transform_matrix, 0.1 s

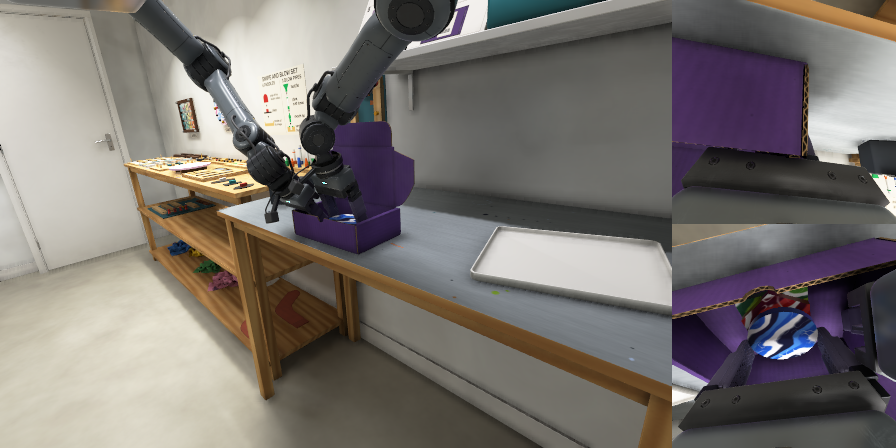R 408 -19 843, 33 3 -94, -1 100 3, 88. L 402 85 822, 64 4 -77, -3 100 2, 14. Base. Camera -108 -612 1083, 60 74 -31, 76 -65 -9
right matrix: -0.942 -0.007 0.335 0.408 0.004 0.999 0.032 -0.019 -0.335 0.032 -0.942 0.843; gripper: 0.088
left matrix: -0.766 -0.033 0.642 0.402 -0.011 0.999 0.038 0.085 -0.643 0.022 -0.766 0.822; gripper: 0.014
base: 0.000 0.000 0.000

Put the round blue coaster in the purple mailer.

right matrix: -0.938 -0.043 0.343 0.397 -0.041 0.999 0.011 -0.021 -0.343 -0.003 -0.939 0.836; gripper: 0.094
left matrix: -0.755 -0.047 0.654 0.402 -0.032 0.999 0.035 0.086 -0.655 0.006 -0.756 0.817; gripper: 0.011
